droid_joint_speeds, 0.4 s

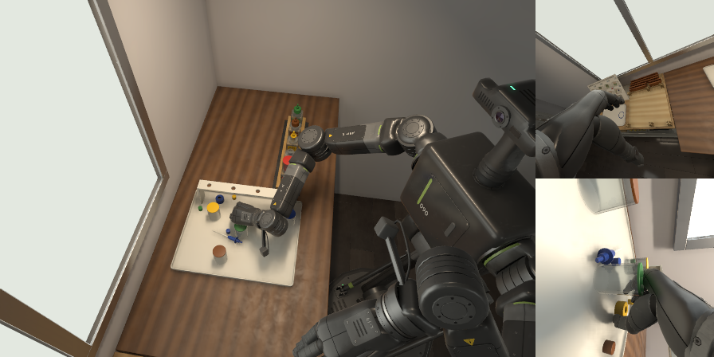R joints 54 39 -82 84 10 -93 64, 505 -365 22, -17 -63 -76, 93 -35 9, 27, tips 15 17 124, 15 76 125, 6 43 74, -10 40 66, -21 39 60. L joints 110 39 -55 87 74 -113 40, 480 235 560, 0 0 -100, -100 0 0, 96, tips 15 12 123, 21 -106 124, 4 -106 125, -13 -107 122, -28 -104 102. Torso joints 352. Base. Camera 618 339 1154, -17 -59 -79, -96 28 0

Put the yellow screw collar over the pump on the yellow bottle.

[0.00, 0.01, 0.00, 0.00, 0.00, 0.01, 0.00, 0.72, 0.000, 0.000, 0.000, 0.000, 0.000, 0.000, 0.000, 0.000, 0.000, 0.000, 0.000, 0.000, 0.000, 0.000, 0.000, 0.00, 0.00, 0.00, 0.00, 0.00, 0.00, 0.00, 0.00, 0.000, 0.000, 0.000, 0.000, 0.000, 0.000, 0.000, 0.000, 0.000, 0.000, 0.000, 0.000, 0.000, 0.000, 0.000, 0.000, 0.000, 0.000, 0.000]
